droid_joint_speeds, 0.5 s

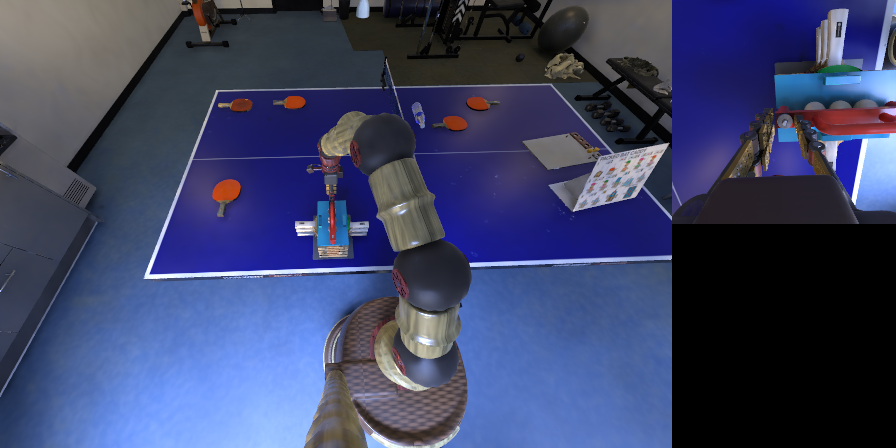R joints -16 30 30 75 0 45 107, 661 179 218, 0 -1 -100, -100 1 0, 32. Torso joints 324. Base. Head -3 60. Camera 46 191 1038, 49 -3 -87, -5 -100 0

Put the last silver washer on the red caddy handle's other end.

[0.00, 0.01, -0.01, -0.02, 0.00, 0.01, 0.00, 0.76, 0.000, 0.000, 0.000, 0.000, 0.00, 0.00]
